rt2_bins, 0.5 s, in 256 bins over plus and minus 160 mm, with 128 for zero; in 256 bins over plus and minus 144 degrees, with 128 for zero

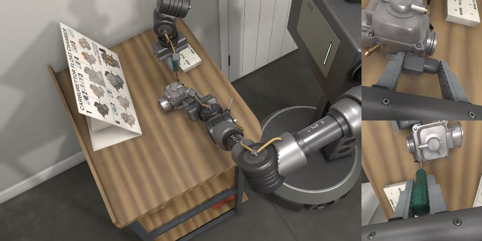R 553 -170 968, 0 0 -100, 97 26 0, 18. L 523 -86 834, 19 -79 -58, -97 -24 0, 50. Base. Camera 623 654 1989, -3 -50 -86, -96 26 -12

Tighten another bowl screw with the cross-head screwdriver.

0 127 128 124 128 128 128 236 128 128 128 128 128 128 160 128 128 128
